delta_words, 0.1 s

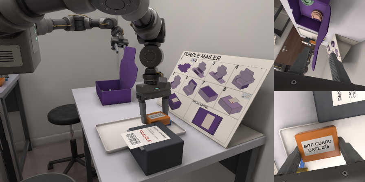R 63 265 550, 7 99 -12, -90 0 -44, 75. L -98 88 1140, 19 57 -80, 93 17 33, 44. Base. Camera 330, 0 29 96, 100 0 0

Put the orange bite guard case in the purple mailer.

R left 16 up 40 away 21 ccw 9 close 10 L right 0 tipaway 0
